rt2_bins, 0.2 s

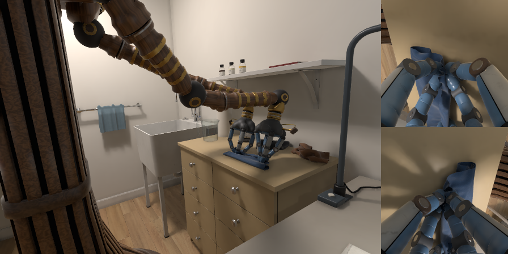R 686 -214 175, -38 0 -93, -65 71 27, 0, tips 0 -10 183, 13 3 185, 0 9 183, -13 -2 184. L 681 -55 169, -37 0 -93, 66 70 -27, 6, tips 0 14 177, 14 0 177, 1 -13 177, -13 0 177. Base. Camera 0 -781 494, 48 86 -18, 86 -50 -7

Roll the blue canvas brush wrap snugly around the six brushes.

0 128 128 128 129 127 128 255 128 128 128 128 128 128 128 128 128 128 128 128 128 128 128 128 128 128 250 128 128 128 128 128 128 128 128 128 128 128 128 128 128 128
